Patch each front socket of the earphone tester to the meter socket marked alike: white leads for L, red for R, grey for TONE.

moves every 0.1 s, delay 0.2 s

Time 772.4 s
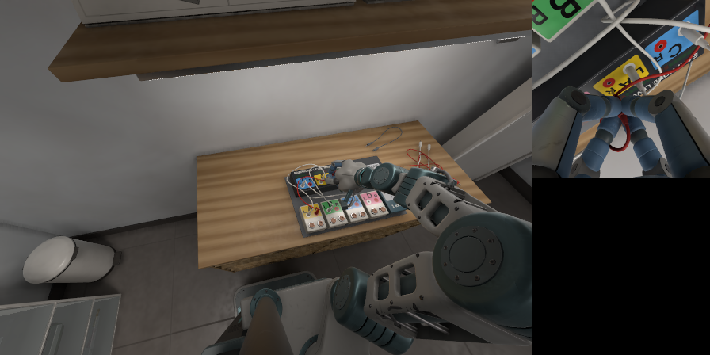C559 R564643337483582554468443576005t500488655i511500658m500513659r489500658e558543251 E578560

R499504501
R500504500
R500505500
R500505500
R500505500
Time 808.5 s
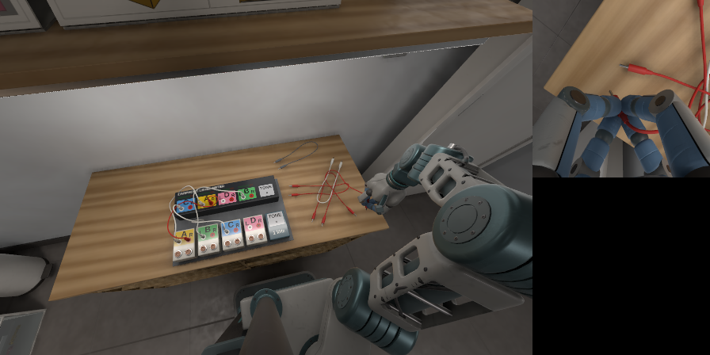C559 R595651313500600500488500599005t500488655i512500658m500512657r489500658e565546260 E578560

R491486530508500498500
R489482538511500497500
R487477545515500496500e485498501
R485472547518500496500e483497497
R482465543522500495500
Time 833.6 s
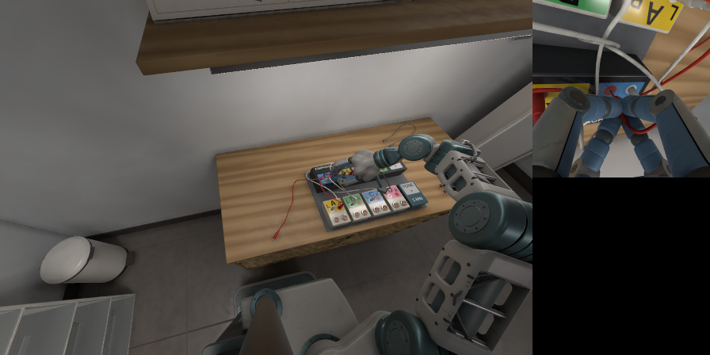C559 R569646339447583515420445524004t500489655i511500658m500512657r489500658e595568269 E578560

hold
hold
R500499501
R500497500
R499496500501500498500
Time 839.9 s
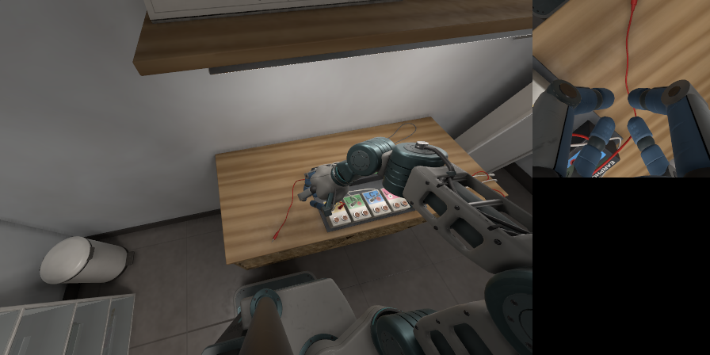C559 R536634310476597508471485594028t500476657i523500657m500524657r477500657e570544242 E578560

R462521467491537491500
R462523467493535491500
R464525469495531492500
R472527476497524494500
R483528485498516496500
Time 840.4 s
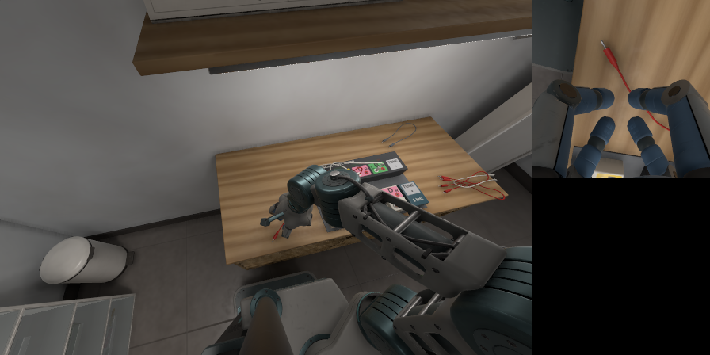C559 R516646293495600502535500594028t500476657i523500657m500524657r477500657e558543242 E578560

R492525493499508498500
R497520498
R500511499
R501504500
hold
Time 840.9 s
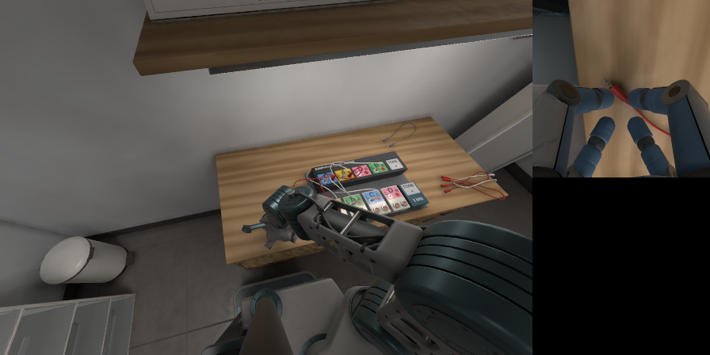C559 R510658287501600500553500585028t500476657i523500657m500524657r477500657e548545249 E578560

hold
Rt500491500i497500500m500508499r503500500
Rm500516503
Ri497500500m500519504r503500500
Rm500519503
Rm500519502
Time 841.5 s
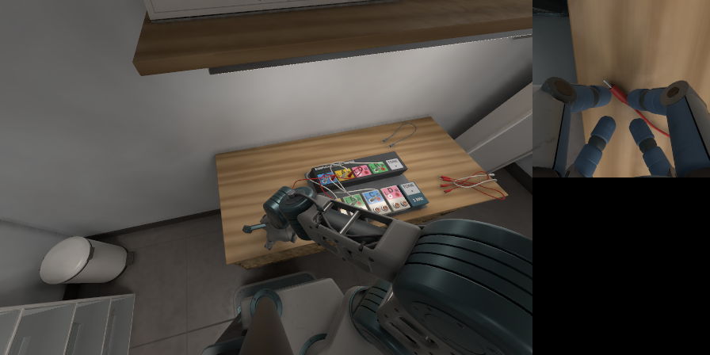C559 R510659287500600500553500585041t500470657i522500657m500530658r478500657e547545249 E578560

Rm500520501
Rm500520500
Rm500520499
Rm500520497
Rm500520496
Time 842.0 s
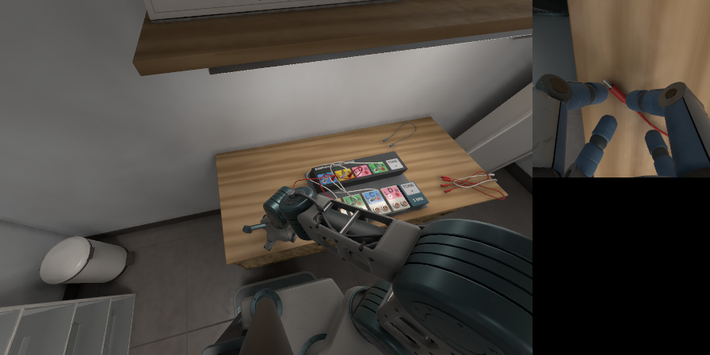C559 R510659287500600500553500585072t500467657i520500657m500559662r480500657e547545249 E578560

Rm500520495
Rm500515496
Rm500511497
R499504500500501500500m500508498
R498513500500502501500m500506499
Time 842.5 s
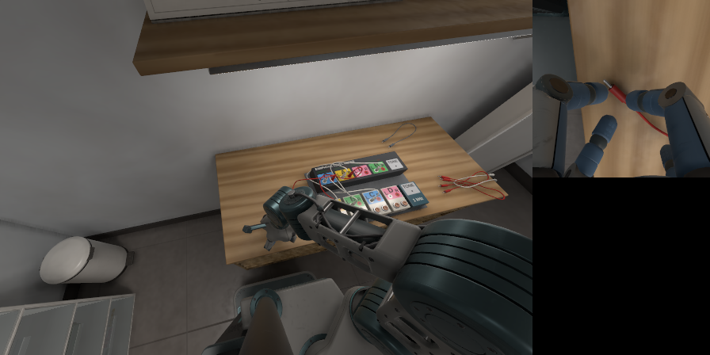C559 R510659287500600500553500585101t500467657i520500657m500587657r480500657e547545249 E578560

R499516500500502501500m500506499
R500513500m500506498
R500508500m500506498
R500507500m500506498
R500505500m500505498
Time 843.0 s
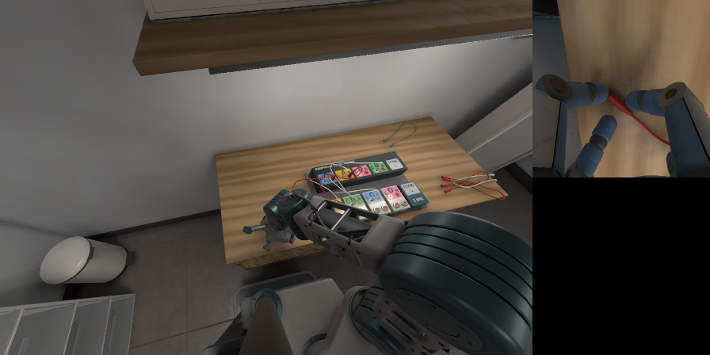C559 R510664288500600500555500584111t500467657i520500657m500597654r480500657e545547252 E578560

R500503500m500505498
R500502500t500500501m500504498
hold
hold
Ri492500500r508500500
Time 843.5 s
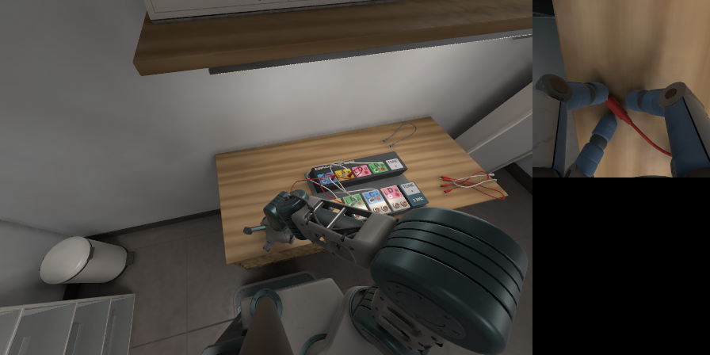C559 R509666288500600500555500584118t500468657i520500657m500605651r480500657e544548253 E578560

Rt500499501
Ri492500500r508500500
Rt500498501i492500499r509500499
Rt500498500i490500497r509500498
Ri489500497r510500498
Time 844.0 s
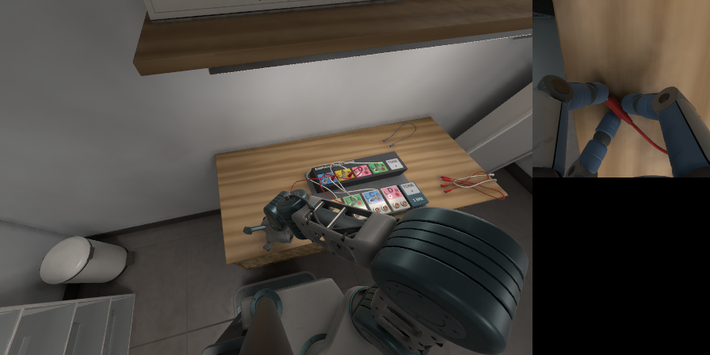C559 R509666288499600500555501584119t500468658i514500658m500606651r486500658e544547253 E578560

Rt500499499i488500496r512500496
Ri486500493r515500493
R500503500500500500500t500501499i482500490r518500490
Rt500501500
hold
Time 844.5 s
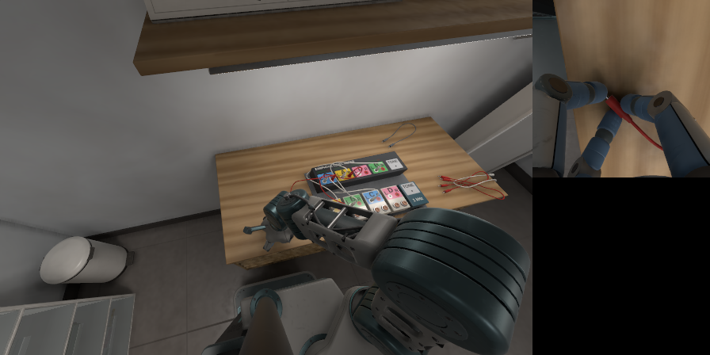C559 R510666288500600500555500584121t500466657i512500659m500606651r488500660e544547253 E578560

hold
R500499500500496500500
R500494500500491500500
R500490500500484500500
R500489500500478500500
R500493500500475500500
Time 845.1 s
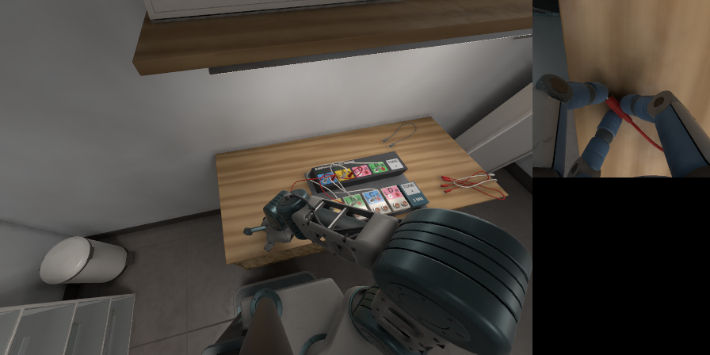C559 R510665287500600499550500587120t500467657i512500659m500606651r488500659e544547252 E578560

R500497500500477500500
R500500500500486500500
hold
R500500500
hold
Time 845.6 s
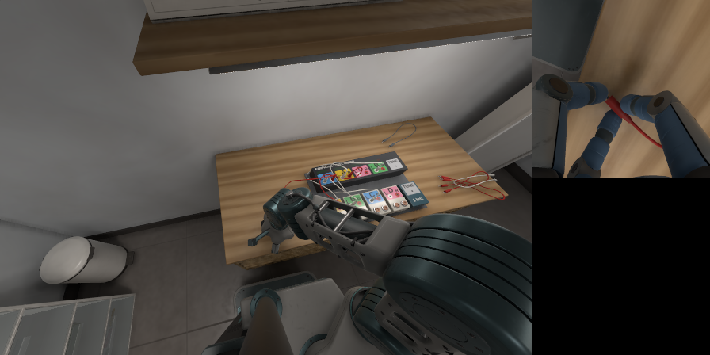C559 R510662288500600500515500599120t500467657i512500659m500606651r488500659e546546251 E578560

hold
Ri493500495m500486506r507500495
Ri492500495m500485507r508500495
Ri490500494m500481508r510500494
Ri486500492m500481507r514500492
Ri483500490m500480505r517500490
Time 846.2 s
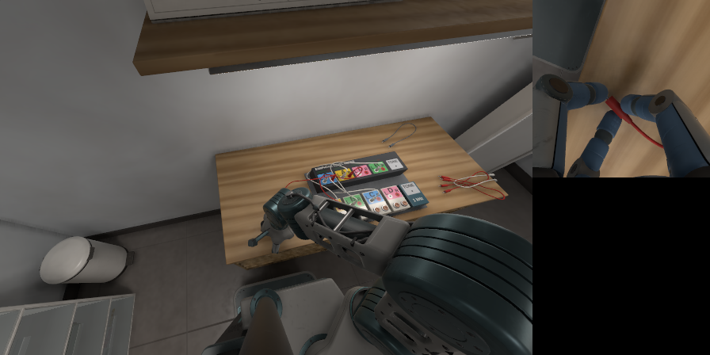C559 R510662288500600500515500599109t500467657i513500658m500595656r487500659e546546251 E578560

Ri483500490m500480504
Ri483500490m500480503r517500490
Rm500480502
Rm500480501
Rm500482500
